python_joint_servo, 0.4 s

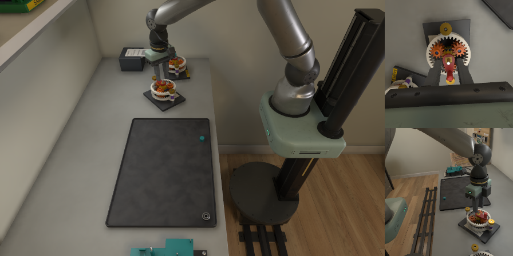R joints -13 32 -31 97 19 57 25, 564 -88 118, 0 0 -100, 76 65 0, 31. Torso joints 512. Base. Camera 441 762 662, 0 -71 -71, -100 0 1
arm.servo_j([-0.228, 0.556, -0.540, 1.685, 0.334, 0.995, 0.435])
arm.gripper.move(0.031)
torso.move(0.512)
base.move(0.000, 0.000, 0.000)

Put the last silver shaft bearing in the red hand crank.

arm.servo_j([-0.377, 0.466, -0.543, 1.766, 0.286, 0.990, 0.586])
